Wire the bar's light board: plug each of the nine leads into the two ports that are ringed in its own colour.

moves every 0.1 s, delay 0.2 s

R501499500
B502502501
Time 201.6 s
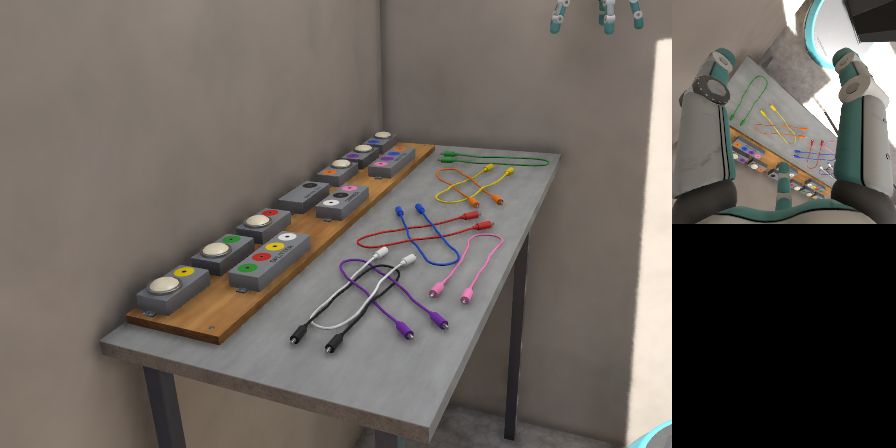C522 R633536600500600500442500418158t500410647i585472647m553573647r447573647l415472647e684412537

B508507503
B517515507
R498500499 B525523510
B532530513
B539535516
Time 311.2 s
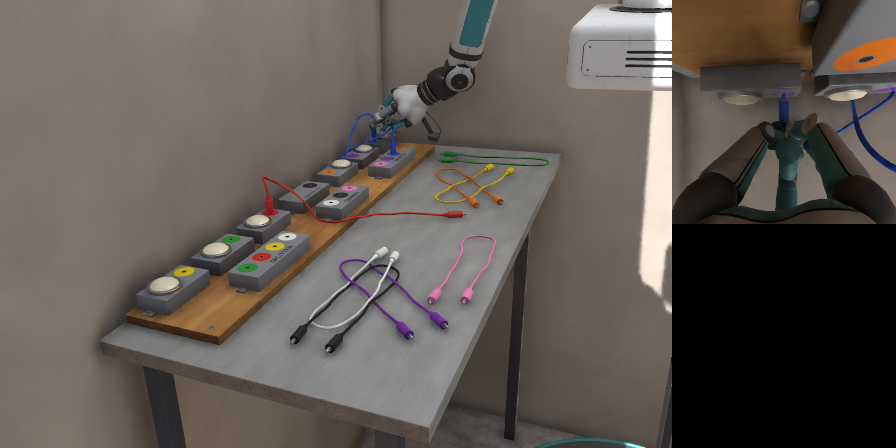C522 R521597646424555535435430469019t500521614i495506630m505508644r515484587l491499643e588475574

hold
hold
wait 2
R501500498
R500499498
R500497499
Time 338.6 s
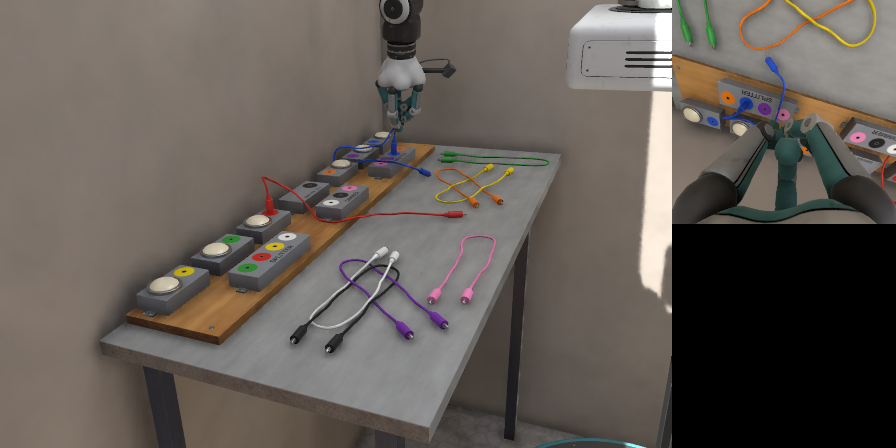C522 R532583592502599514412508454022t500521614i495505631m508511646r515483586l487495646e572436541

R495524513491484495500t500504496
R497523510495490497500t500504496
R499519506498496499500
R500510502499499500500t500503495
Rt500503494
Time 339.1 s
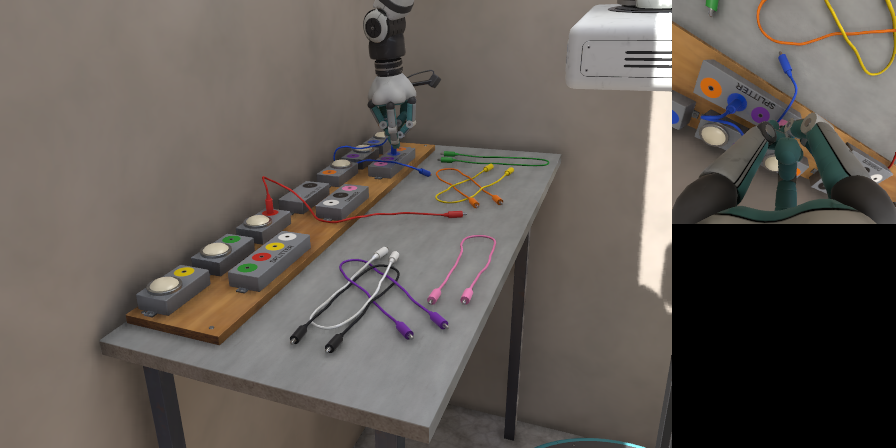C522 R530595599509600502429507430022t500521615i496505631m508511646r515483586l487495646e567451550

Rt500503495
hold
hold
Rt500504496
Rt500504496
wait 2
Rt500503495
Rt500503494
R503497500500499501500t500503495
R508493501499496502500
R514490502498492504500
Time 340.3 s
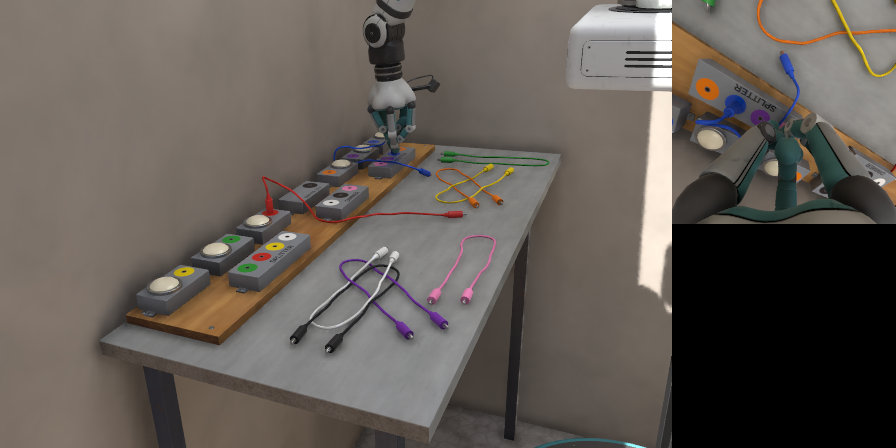C522 R529596599509600501429507430022t500521614i495505631m508511646r515483586l487495646e566454552

R520493503497487506500t500504496
R523498503497484507500t500504496
R524502503497483508500t500504496
R523505503498483507500
R521508503499485506500t500503495
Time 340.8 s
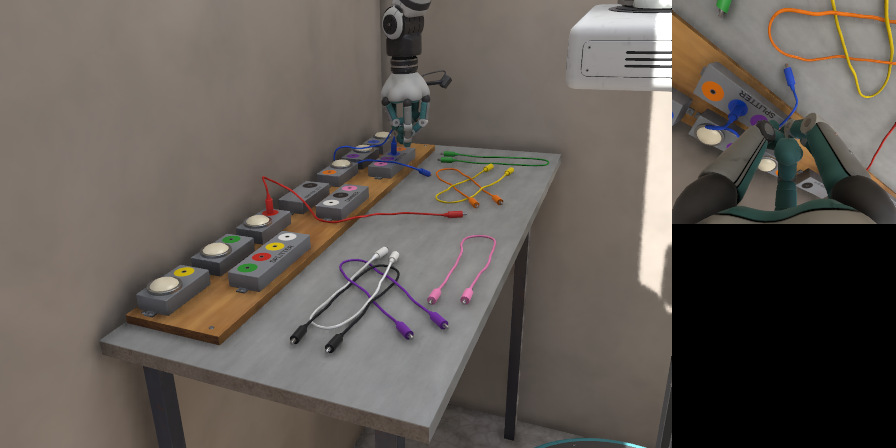C522 R537594600501600498443499418022t500521615i495505631m508511646r515483586l487495646e573449554

R518510502500488505500t500503494
R514513501499492503500t500503495
R510513500499495501500
R505509499
Rt500504496
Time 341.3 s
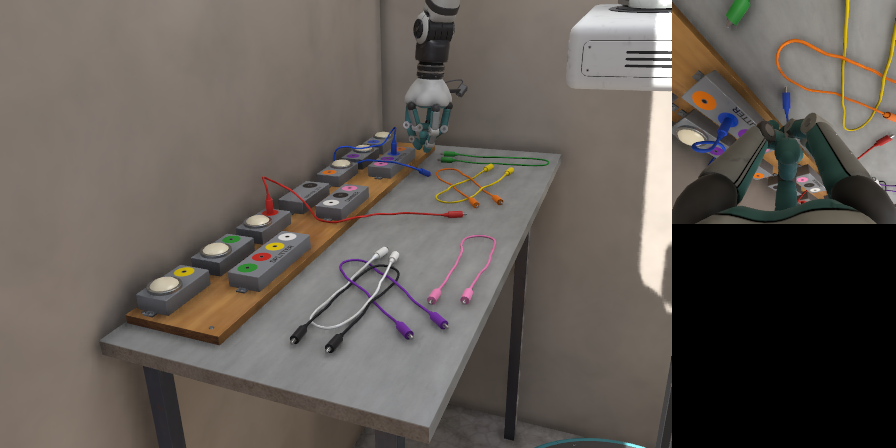C522 R546599602491599495464492407022t500521614i495505631m508511646r515483586l487495646e579450559

R501499499t500504496
hold
hold
Rt500504493i495498498m503504500l495499500
Ri489500488m504505500l494498500
Ri489500488
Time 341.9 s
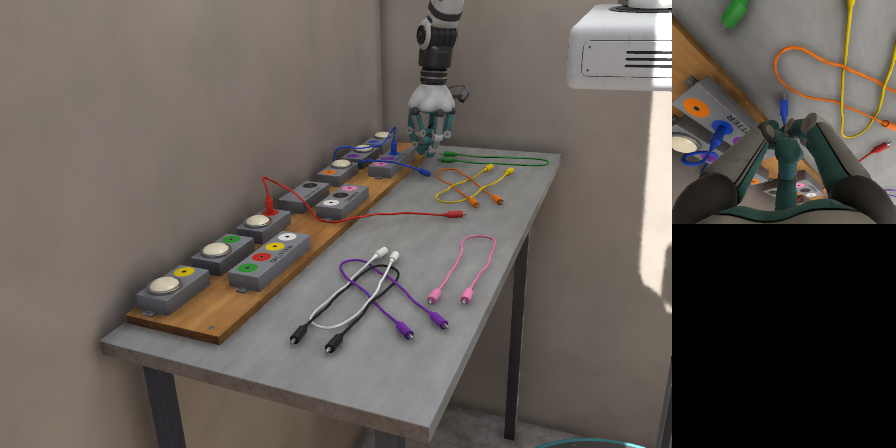C522 R547601602492599494466491406023t500521615i496505632m508512647r515483586l486495646e579452560

Rt500504494i490500489
Rt500504495i490500489
hold
Rt500504495i490500489
hold
Ri490500489
hold
Ri491500489
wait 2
R501501499
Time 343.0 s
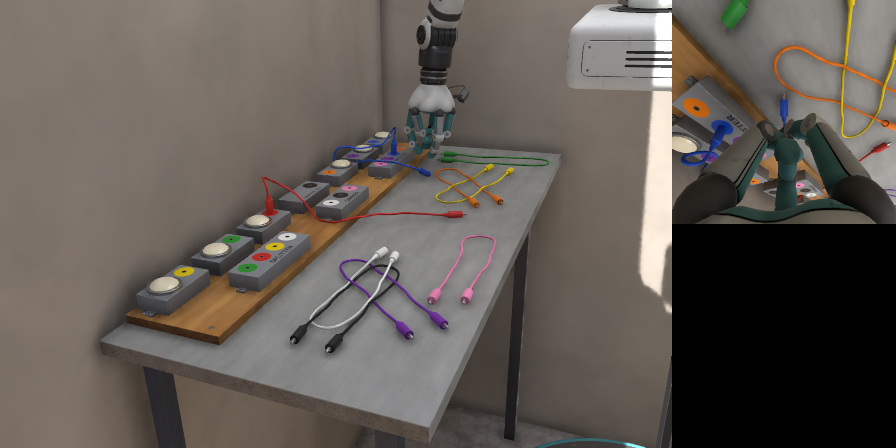C522 R547601602492599494466491406027t500521614i495505630m512516647r515483585l481493646e579452560

R500503499
R500508499
R500513499
R500515499i490500488
R499515499501500501500
R499514499
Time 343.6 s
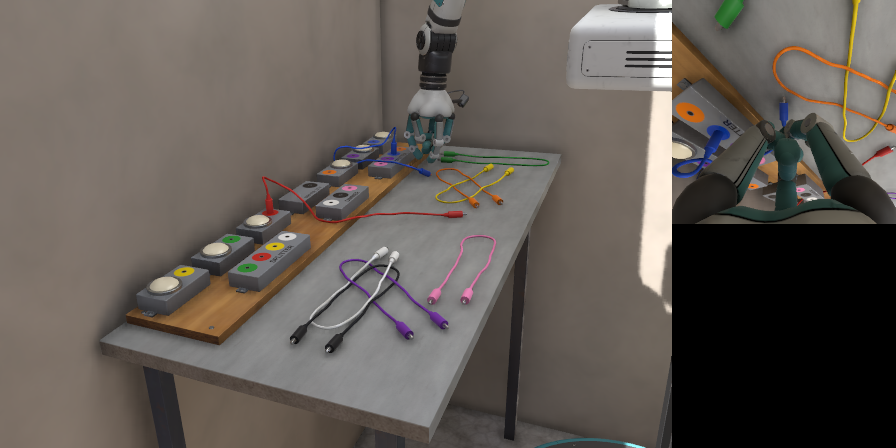C522 R547605602492599494466491406027t500521614i494505629m512516647r515483585l481493646e579454561

R500512498i490500488
R500509499500500500500
R500506499i490500488
hold
hold
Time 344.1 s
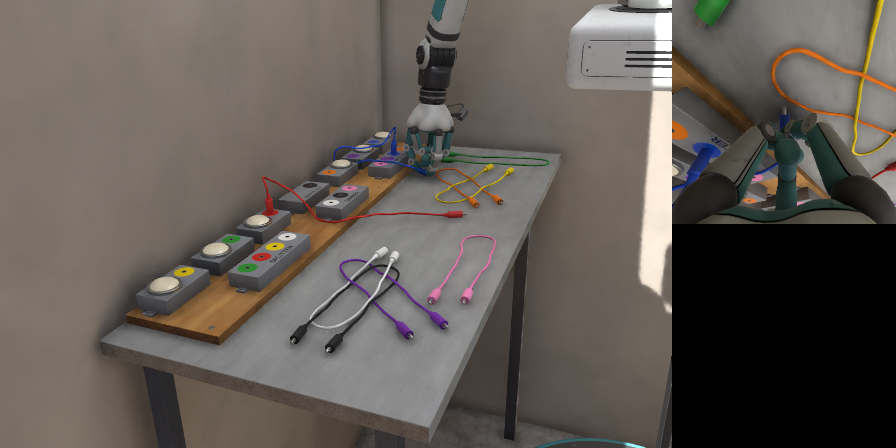C522 R547612602491599494466491406027t500521613i495505629m512516647r515483585l481493646e577460563

R501499499
hold
hold
Ri490500488
hold
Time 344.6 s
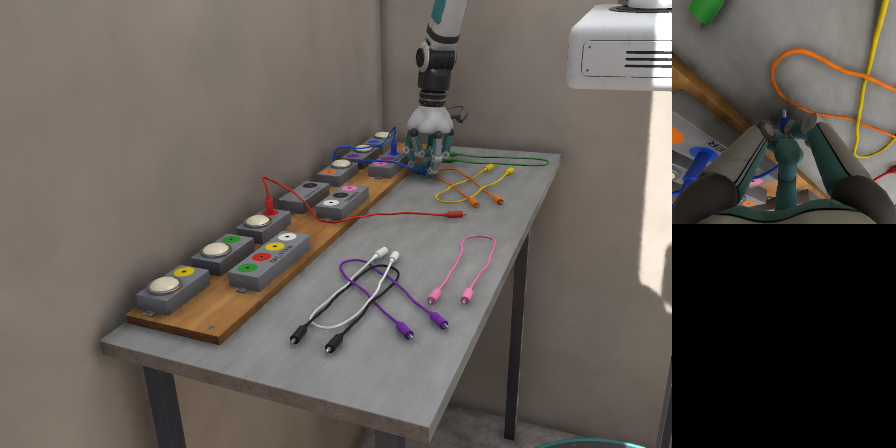C522 R547613601491599494466491406027t500521614i494505629m512516647r515483585l481493646e577461564

Ri493499494m493491497l510504497
Rm491487492l515505493
Ri492499493m491487492l515505492
Rm490487489l515505490
Rm489488489l515507489
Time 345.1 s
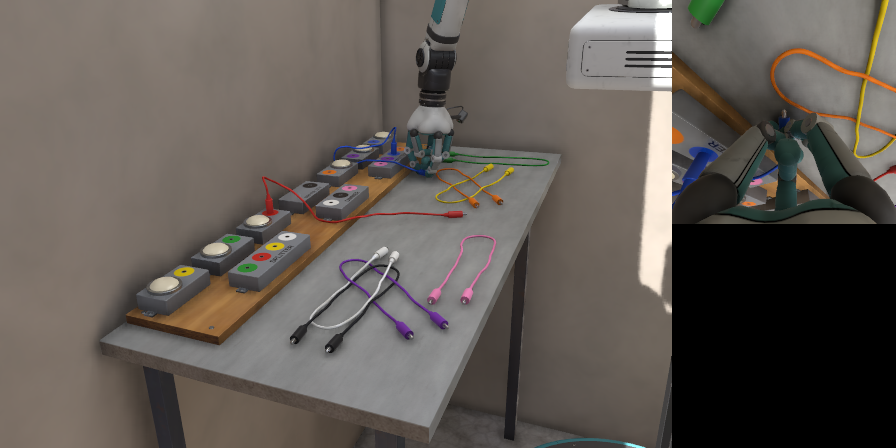C522 R547613601491599494466491406022t500521614i495505630m508510644r515483585l487496644e577461564

Rm488490490
Rl513508490
hold
hold
hold
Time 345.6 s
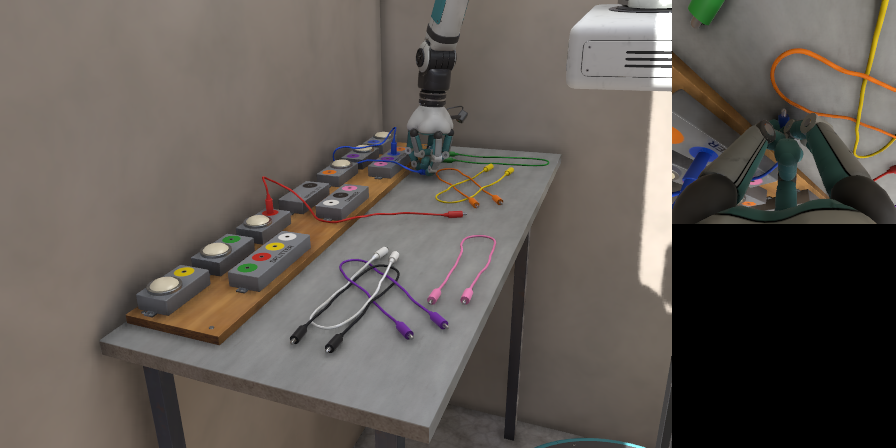C522 R547613601491599494466491406021t500521614i494505630m509508643r515483585l490494643e577461564

hold
hold
R500496499
R500492498500501500500
R500481494500503500500
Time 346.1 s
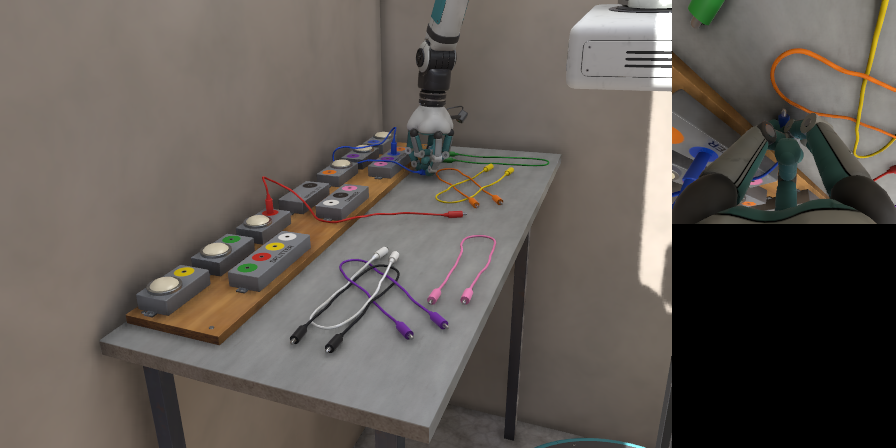C522 R547613601491599494466491406021t500521614i495505630m509508643r515483586l490494643e577461564

R499472488499507500500
R496470480497517498500
R495475473494527497500
R494482471492532496500
R494488471492533495500
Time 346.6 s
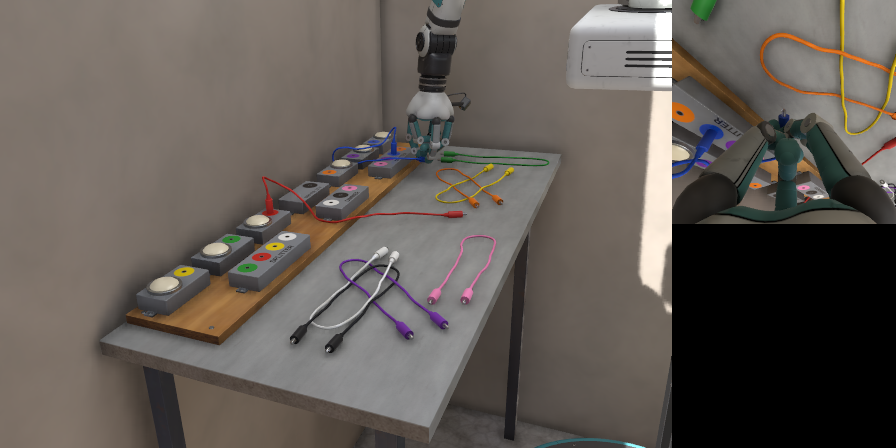C522 R546603597491599494454490412021t500521614i495505631m509508643r515483586l490494643e577452559

R495492472492533494500
R495494473493533493500
R495495474493533492500
R495497473493533492500
R495499473493532491500
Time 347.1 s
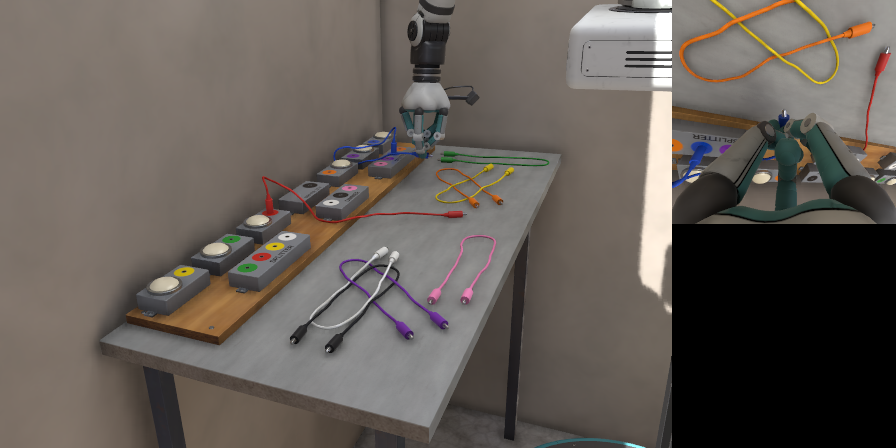C522 R542597582494599485412488455021t500521614i495505631m509508643r515483585l490494643e575445552

R495501472493532490500
R495503472494532489500
R495505471495531488500
R494508471495531487500
R494514470495529486500
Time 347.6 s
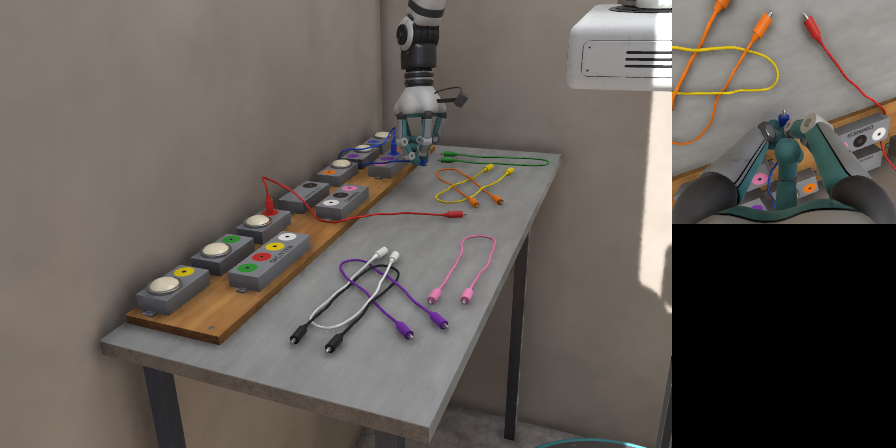C522 R539597567500597475401503513021t500521613i495505631m509508643r515483586l490494643e570445548

R494527470495523486500
R495537472496515488500
R497530483497508493500
R499515493
R501505499
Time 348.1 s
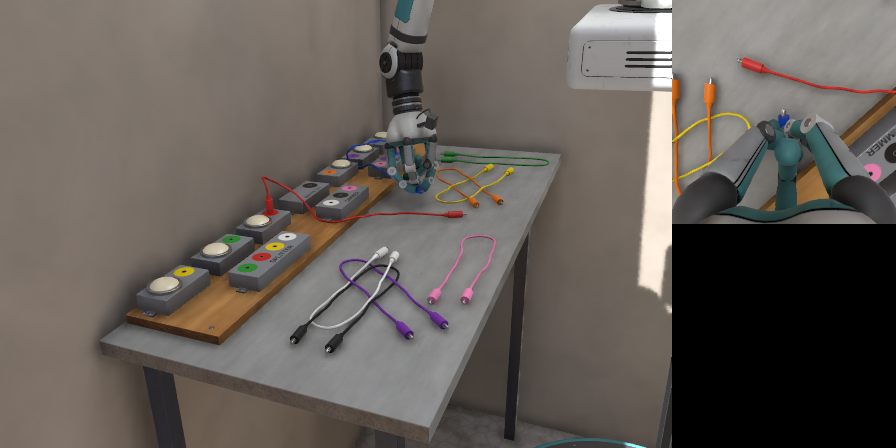C522 R536608551510593465420529553021t500521614i495505630m509508643r515483585l490494643e559456547

R502503500
hold
hold
hold
hold
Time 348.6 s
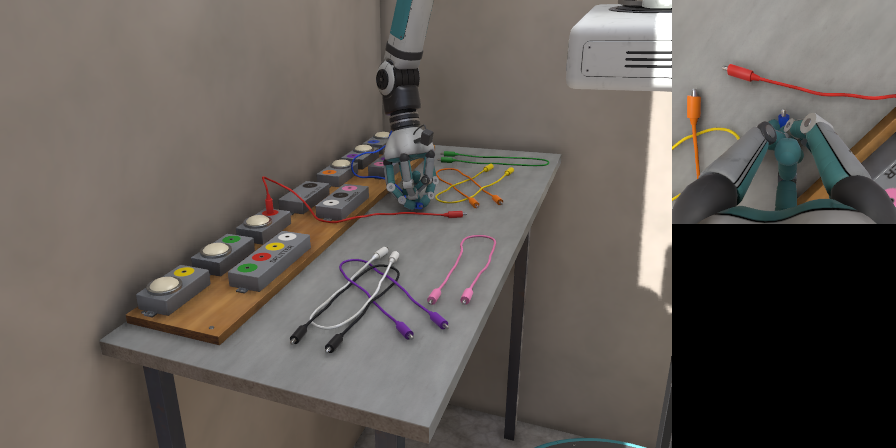C522 R536613550511593464422531555021t500522614i495505631m509508643r515483586l490494643e557461547

Rt500503497m501503499l497500499
Ri490500489m505507500l492498500
Rl492498500
Ri490501489m505507500l492498500
Rm500502502l498500502
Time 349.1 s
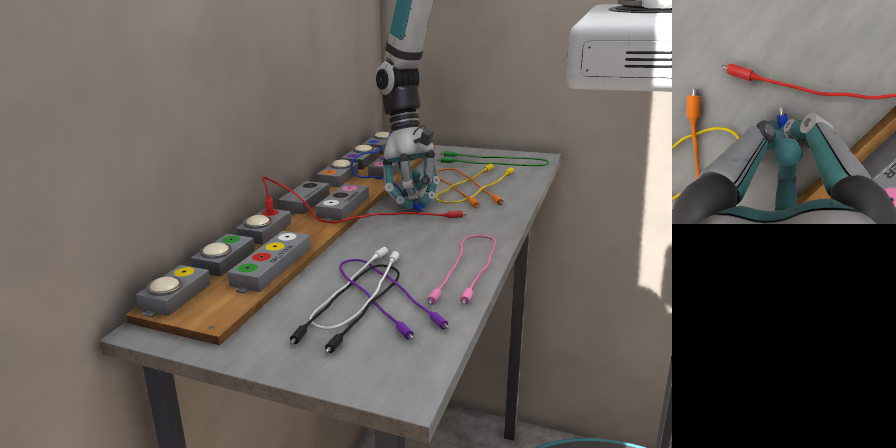C522 R536613550511593464422531555024t500521615i494504630m511512642r515483585l486493642e557460547

Rt500503495m497498502l503502502
Rm495496501l506503501
Rm497497501l503502501
Ri490500489m499499502l501501502
Rt500503496i490500489
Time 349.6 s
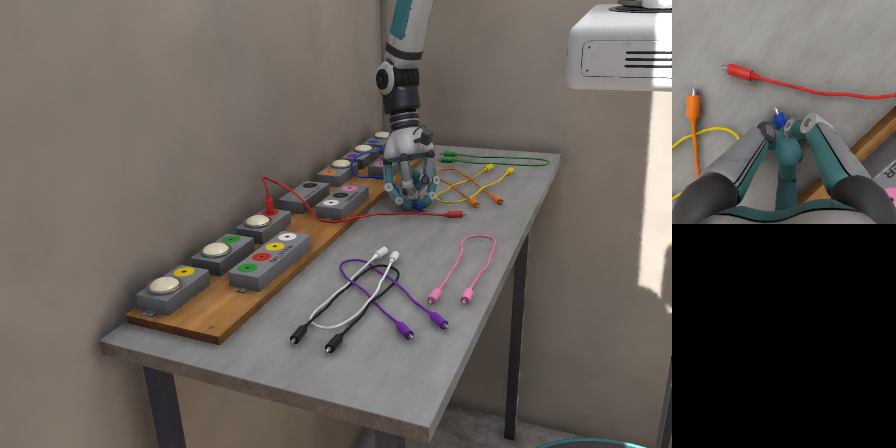C522 R536613550511593464422531555024t500521613i495505631m510513645r515483586l485494644e557460547

Rt500503497
Ri490500489
R500498500t500503497
R498490504497498499500
R495481509492495498500i490501489
R491479514486490495500
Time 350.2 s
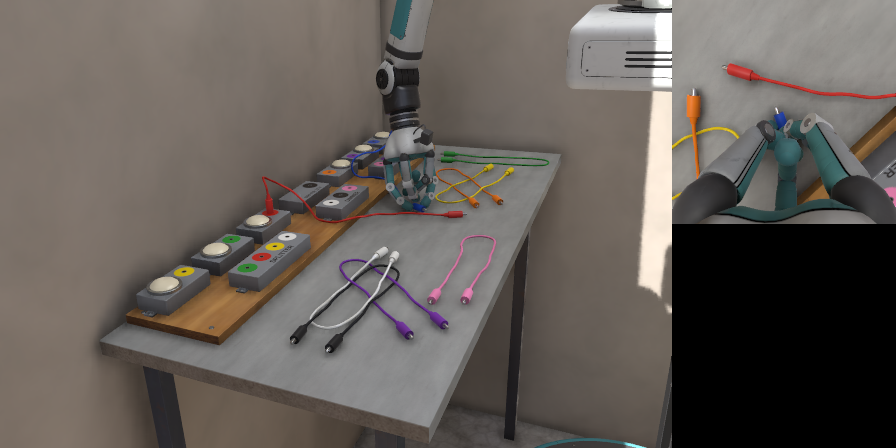C522 R535613550511593464422531555024t500521615i494505630m510513647r515483585l485494647e557460547

R489483517482486492500t500503495
R489487517482485491500
R491490515484487492500
R494493510490491494500i490500489
R496495506495495497500
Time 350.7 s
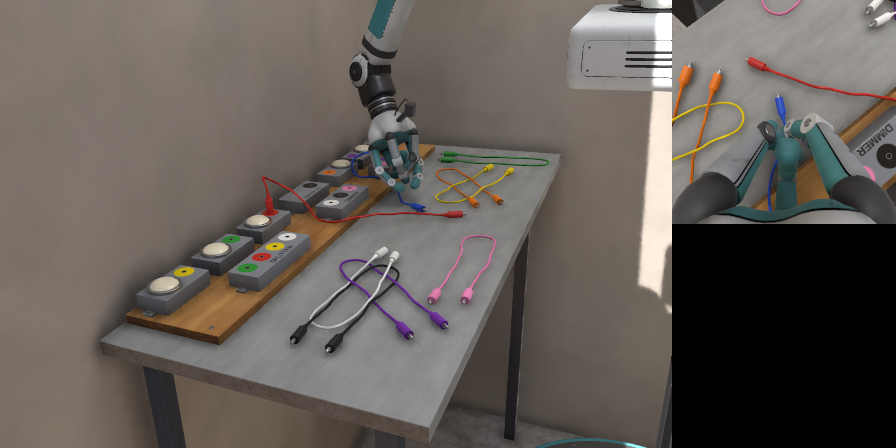C522 R531604557528580446418549530024t500521613i495505631m510513647r515483586l485495646e556470551

R498497503498498499500t500503497i490500489
hold
Rt500503497
hold
Ri490501489
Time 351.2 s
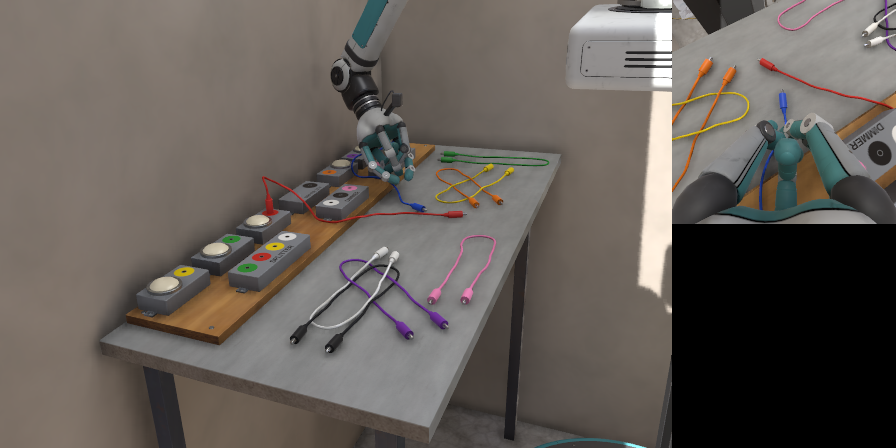C522 R529601560537572442419556517024t500521614i494505630m510513647r515483585l485495646e554478552

R501499499
Rt500503496
Rt500503495
Ri490500489
Rt500503496
hold
Rt500503497i490500489
hold
Rt500503497
hold
Ri490501489
hold
Rt500503496
R501500499500499500500t500503495
R502501498500498500500i490500489
R503503496500497501500t500503496
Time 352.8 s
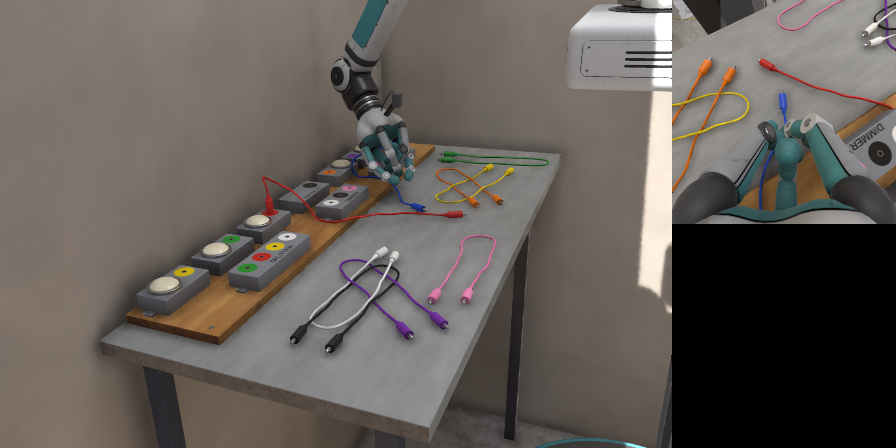C522 R529602560537572442419556517024t500522614i495505631m510513647r515483586l485495646e554478552

R506509491501495501500
R509514486501494501500t500503497i490500489
R509518486500495500500
R508519489499497499500t500503497
R505516494
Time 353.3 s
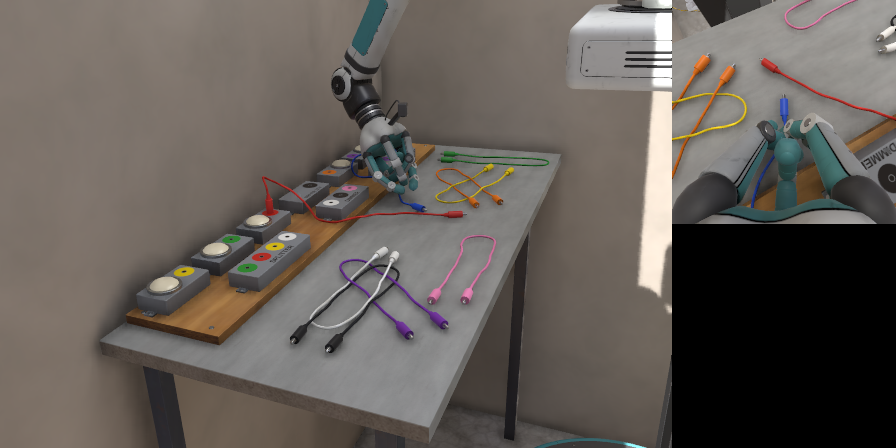C522 R532606556541573445417555511024t500521614i494505630m510513647r515483585l485495646e553479550

R502512498i490501489
R501508500
R501505499t500503496
R501502500t500503495m499501500
Ri490500489m498503501l498503501
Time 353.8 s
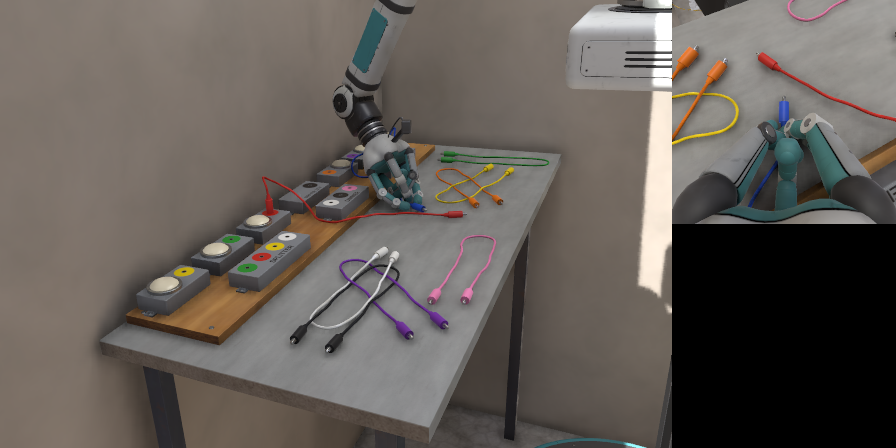C522 R533614553543572445418556509024t500522614i495505631m511512646r515483586l486494646e551485550

Rt500503496m497505502l496505502
Rm495507502l494507502
Rt500503497i491500490m490497499l506508499
Rt500503497i490500489m487489490l515509490
Rl513508490
Rm493495494l507506494
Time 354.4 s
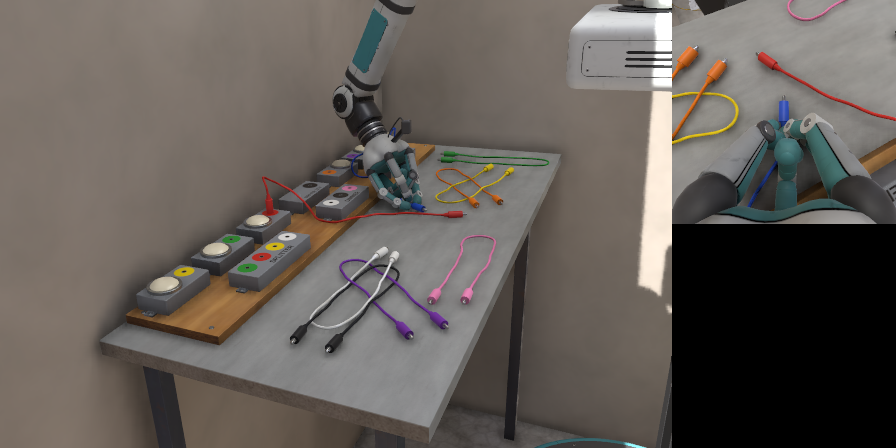C522 R533614553543572445418556509021t500521615i494505630m507509646r515483585l489496646e551485550

Rm493497496l505507495
Rt500503496l505507496
hold
Rt500503496
Rm494496496
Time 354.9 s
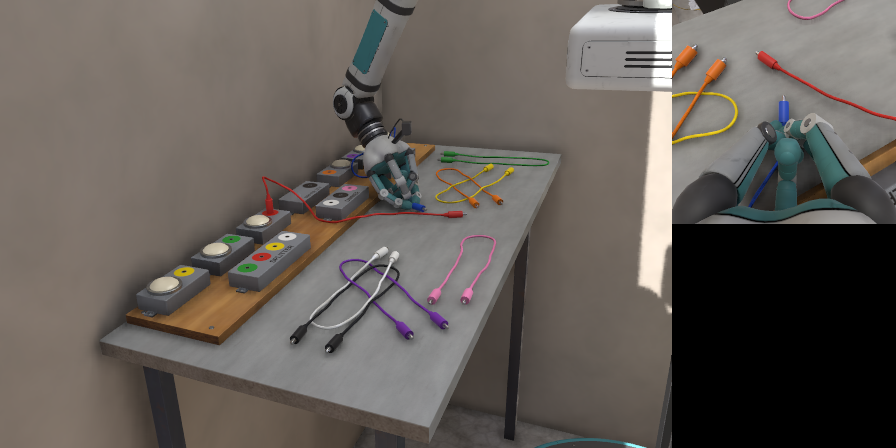C522 R533614553543572445418556509020t500522613i495505631m505508644r515483585l491497644e551485550

Rt500503497
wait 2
R501497500
R501492500
R500480503501500501500
R500469507503500502500
R499459517510497505500
